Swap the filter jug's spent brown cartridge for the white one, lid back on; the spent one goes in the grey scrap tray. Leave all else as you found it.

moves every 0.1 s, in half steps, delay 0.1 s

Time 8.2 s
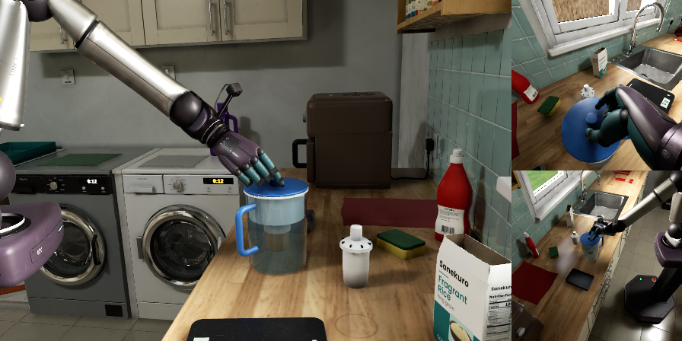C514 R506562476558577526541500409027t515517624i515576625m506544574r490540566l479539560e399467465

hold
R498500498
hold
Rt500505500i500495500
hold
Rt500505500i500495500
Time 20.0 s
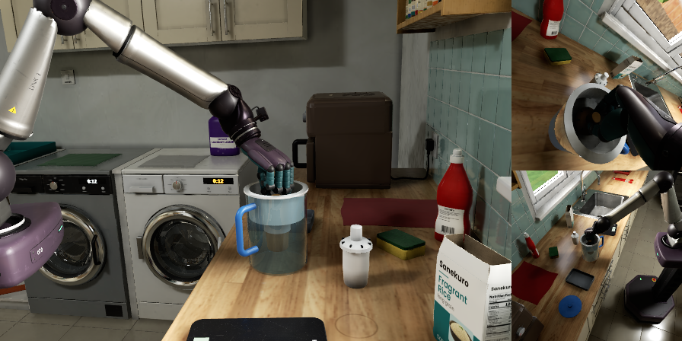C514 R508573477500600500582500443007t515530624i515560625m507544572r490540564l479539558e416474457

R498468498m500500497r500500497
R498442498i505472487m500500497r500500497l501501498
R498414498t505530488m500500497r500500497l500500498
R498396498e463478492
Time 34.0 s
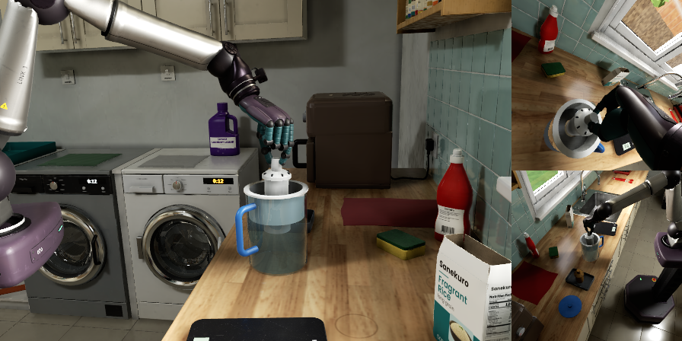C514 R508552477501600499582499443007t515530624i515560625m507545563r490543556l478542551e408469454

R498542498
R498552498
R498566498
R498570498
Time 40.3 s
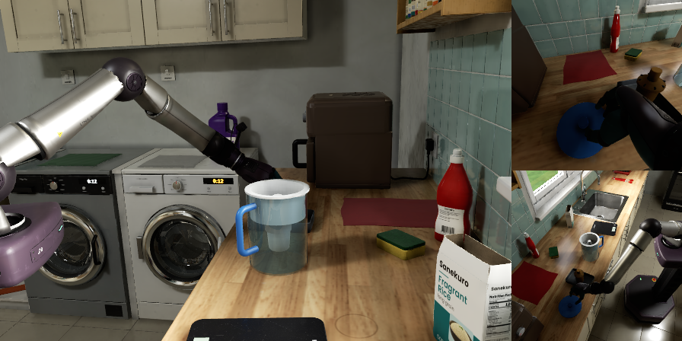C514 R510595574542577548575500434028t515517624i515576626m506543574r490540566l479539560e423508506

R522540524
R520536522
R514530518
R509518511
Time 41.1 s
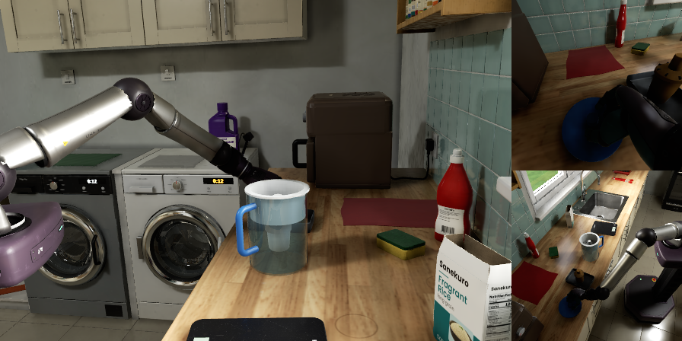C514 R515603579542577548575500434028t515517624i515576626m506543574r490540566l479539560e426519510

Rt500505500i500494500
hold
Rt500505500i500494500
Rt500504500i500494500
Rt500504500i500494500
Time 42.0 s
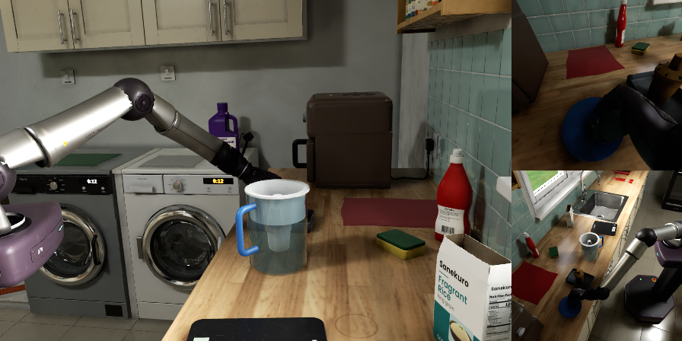C514 R515603579542577548575500434012t515526625i516564626m506543574r490540566l479539560e426519510

Rt500508498i501491497m500501499r500500499l500500499
Rt501517495i502483494m500500497r500500497l500500497
Rt502522493i504479492m500500497
R498496498m500500497r500500497l501500497
R498480498t502522493i503478492m500500497r500500497l501501498
R498458496m500500497l501501498
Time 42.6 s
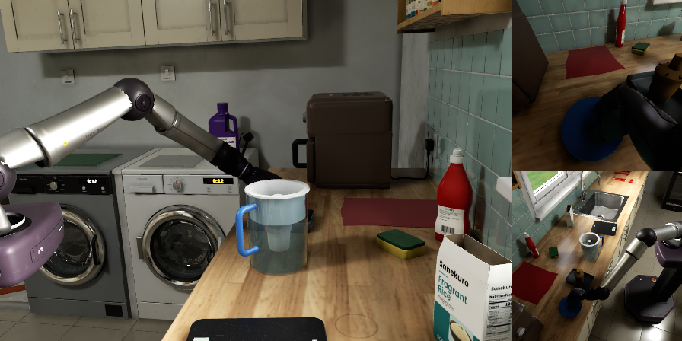C514 R515603579542577548575500434010t515528624i518562626m506544570r490540562l479540556e426519510

R497428494502504500500m500500497r500500497l500500498
R495402487502508500500
R491380473500512500500t503522493m500500497r500501497l500500498
R484370456500514500500
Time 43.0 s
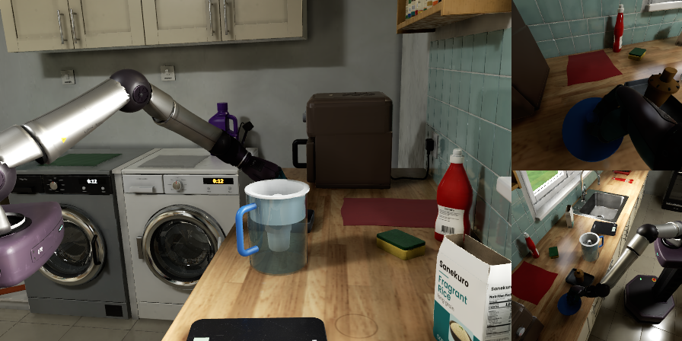C514 R515593578543577547574500432010t515528624i515562626m506544567r490540559l479540554e425514508

R479372433500516500500m500500497r500501498l500501498e468404457
R475380413500518500500
R471394394500518500500
R466408382500518500500m500501499r499501499l500501499
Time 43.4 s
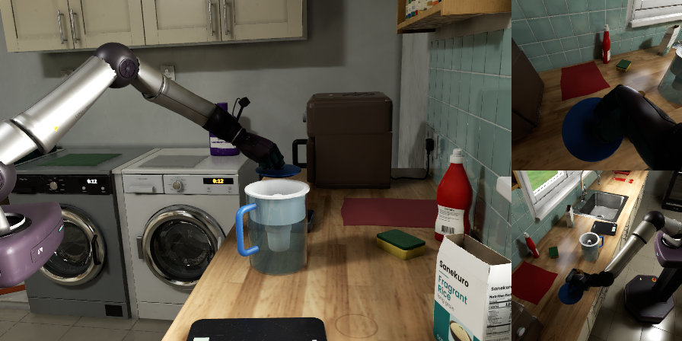C514 R512574569547577544568500426010t515528624i515562626m506544564r490541557l478541552e421500501

R463424372500518500500
R462436365500516500500
R462444359500516500500r500502499
R460448357500516500500
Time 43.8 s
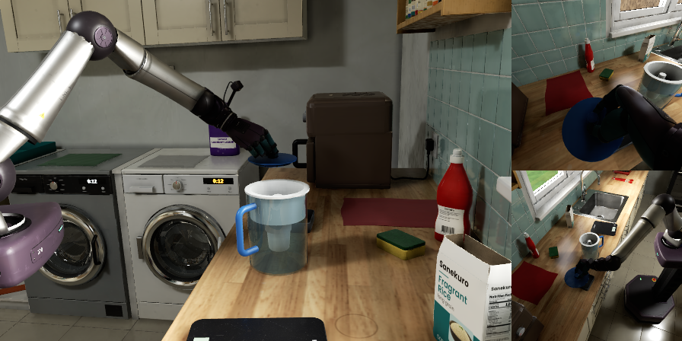C514 R507562550551576540561500421011t515528624i515562626m506545563r490542556l478542551e414485490

R460452357498516500500
R458454357498516500500
R458456357498516502500
R461458355500516502500
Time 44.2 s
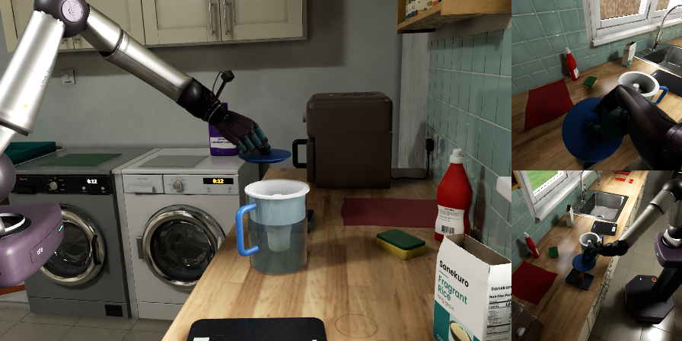C514 R501555528554576535554500416011t515528624i515562626m506545563r490543556l478542551e406473478

R461462355500516500500
R460468357500516500500
R460484363500516500500
R465500376500516500500
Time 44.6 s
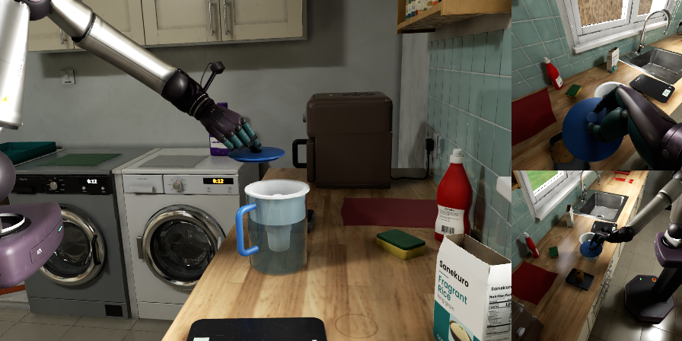C514 R496549506557576530547500412011t515528624i515562626m506545563r490543556l478542551e396466466

R471518407500514500500
R482528440500512500500
R489524469
hold
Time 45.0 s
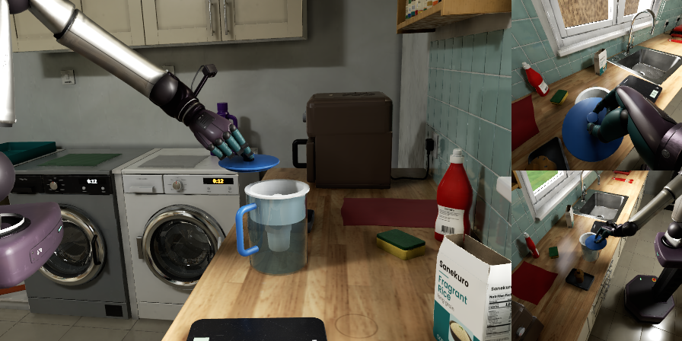C514 R492552492559576526541500409011t515528624i515562626m506545563r490543556l478542551e390463461

hold
hold
hold
R510498485
R525500470e508502505
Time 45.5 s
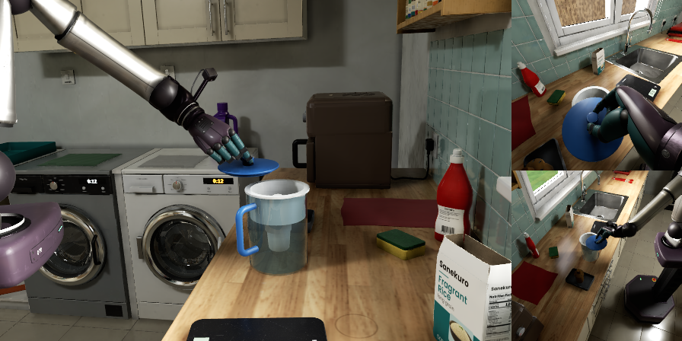C514 R492553491559577526540500408011t515528624i515562626m506545563r490543556l478542551e390463461

R541500454
R552502443
R559502438
R559502436
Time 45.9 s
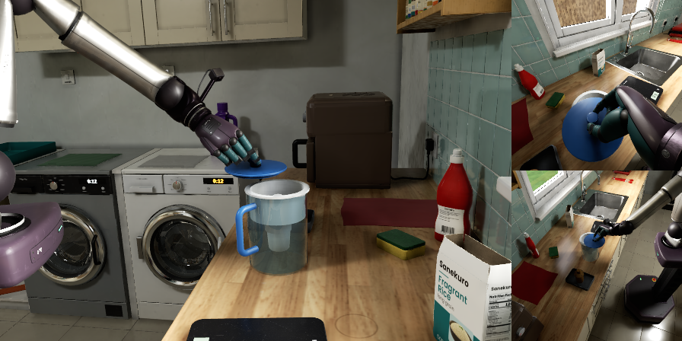C514 R497554486559577526540500408011t515528624i515562626m506545563r490543556l478542551e392464462

R550510445
R535518457500500500500
R519524476
R510522485
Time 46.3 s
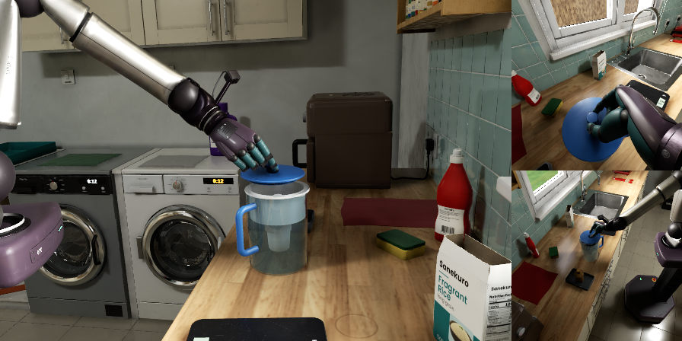C514 R505555478559577526540500408011t515528624i515562626m506545563r490543556l478542551e396465462

R503522494
R498520496
R498520498
R498518498
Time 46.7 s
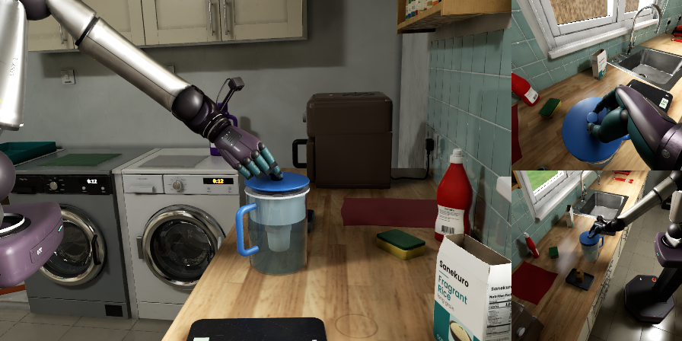C514 R507559476559577525540500408011t515528624i515562626m506545563r490543556l478542551e399466463

R498512498
hold
hold
hold
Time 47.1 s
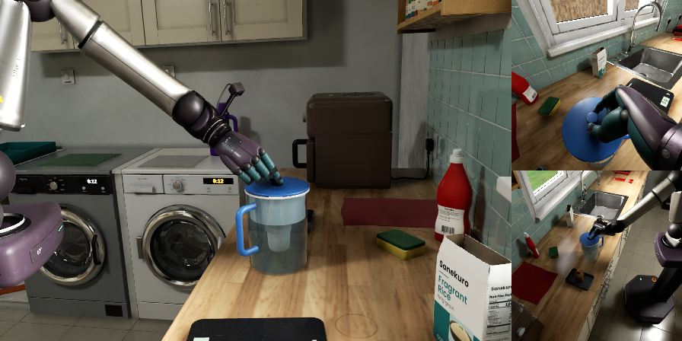C514 R507561476559577525540500408011t515528624i515562626m506545563r490543556l478542551e400467463

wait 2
R498500498t501511497i502489496
Rt500501500i500499500
Rt500498500i500502500
Rt500496500i499504500
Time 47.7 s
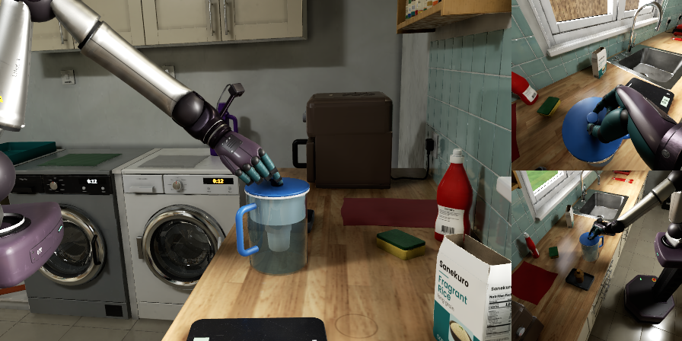C514 R507562476559577525540500408013t515526625i515563626m506545563r490543556l478542551e401467463

Rt500490499i500512499m500500502r500499502l500499501
Rt500489500i500514500m500497504r500496503l501497503
Rt500494500i500509500m500499507r500499505l500499504
Rt500499500m500499507r500499504l500499503
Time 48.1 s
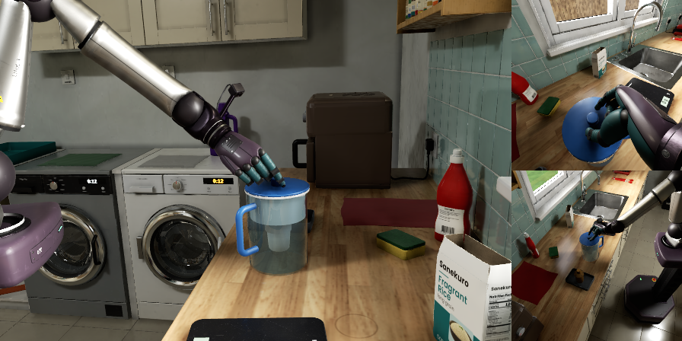C514 R507562476559577525540500408026t515518624i515574625m506544565r490541557l478540552e401467463

Ri500499500m500501506r500501505l500501504
Rt500501500m500501504r500499505l501499504
R492490495l501499504
R485478492r500500502
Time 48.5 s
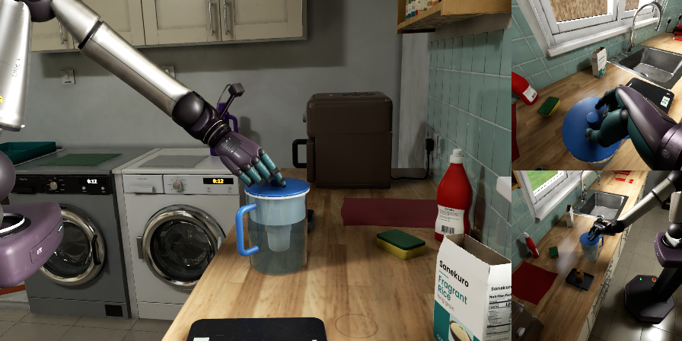C514 R507562476559577525540500408028t515517624i515576626m506544573r490540564l478539558e401467463

R471456487m500500501r500500501
R456434479
R442412474
R433396469
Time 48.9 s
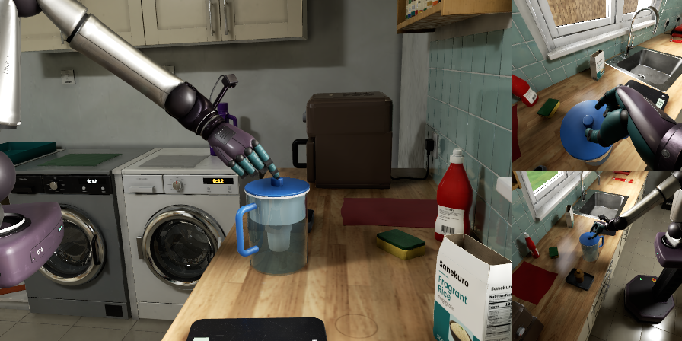C514 R503555475559577525540500408028t515517624i515576626m506544574r490540566l479539559e395465461

R429394469
R431396469
R440412474
R454430479
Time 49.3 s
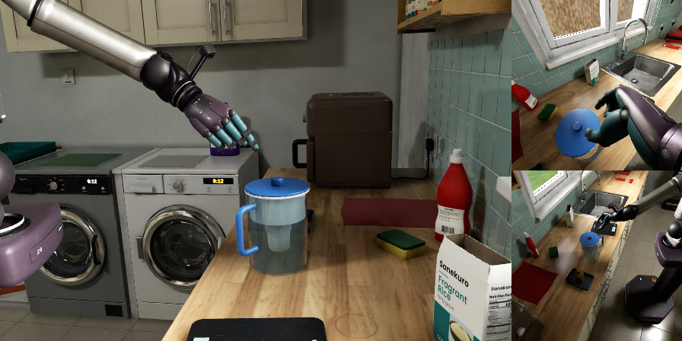C514 R492539470559577525540500408028t515517624i515576626m506544574r490540566l479539560e378461453

R469454487
hold
R492488495
hold
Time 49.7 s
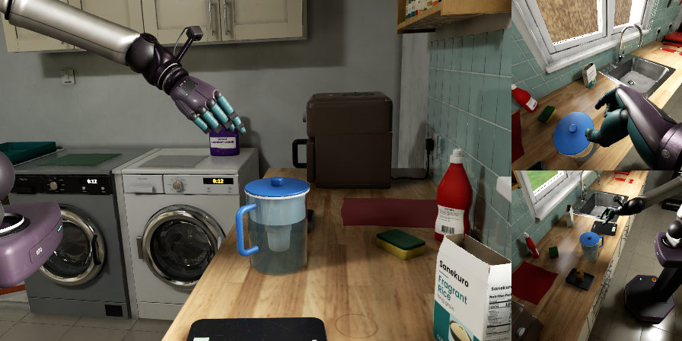C514 R488532468559577525540500408028t515517624i515576626m506544574r490540566l479539560e369460450

hold
hold
hold
R498500498
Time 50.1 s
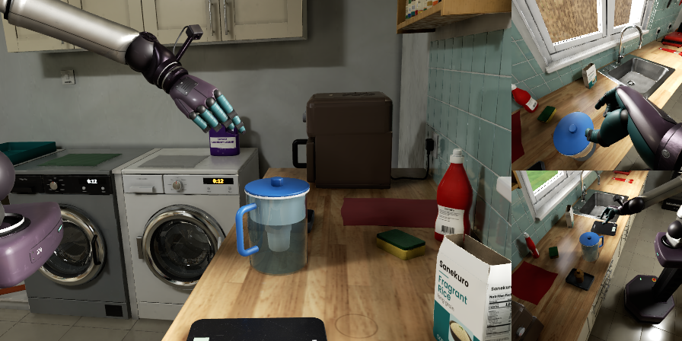C514 R488532468559577525540500408028t515517624i515576626m506544574r490540566l479539560e368460450

hold
hold
hold
hold
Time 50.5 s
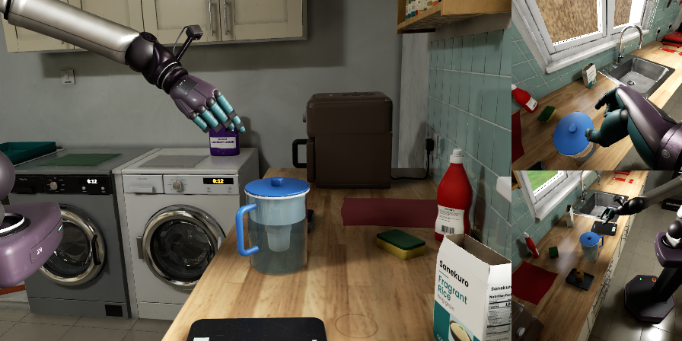C514 R488532468559577525540500408028t515517624i515576626m506544574r490540566l479539560e368460450

done
